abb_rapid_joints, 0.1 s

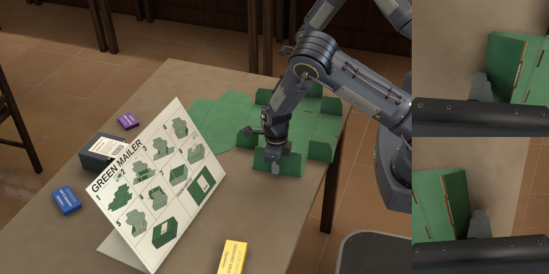R joints 19 49 -12 94 -19 30 -10, 456 -383 25, 0 0 -100, 0 -100 0, 0. L joints -11 61 1 98 -41 32 49, 460 80 26, 0 0 -100, 0 -100 0, 0. Torso joints 570. Base. Camera 229 1168 1093, 30 -71 -64, -94 -32 -8
T_ROB_R: MoveAbsJ [18.6,49.1,-12.0,94.2,-18.6,29.6,-10.1], vmax, fine, tool0;
T_ROB_R: g_MoveTo 0.0;
T_ROB_L: MoveAbsJ [-11.4,60.9,0.5,98.1,-41.1,31.9,48.8], vmax, fine, tool0;
T_ROB_L: g_MoveTo 0.0;
Set_torso [569.6];
Set_base [0.0,0.0,0.0];

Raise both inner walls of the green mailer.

T_ROB_R: MoveAbsJ [19.2,50.7,-12.0,93.4,-18.6,28.5,-10.3], vmax, fine, tool0;
T_ROB_L: MoveAbsJ [-11.2,62.3,-0.4,97.9,-41.6,30.4,49.1], vmax, fine, tool0;
Set_base [0.0,0.1,0.0];
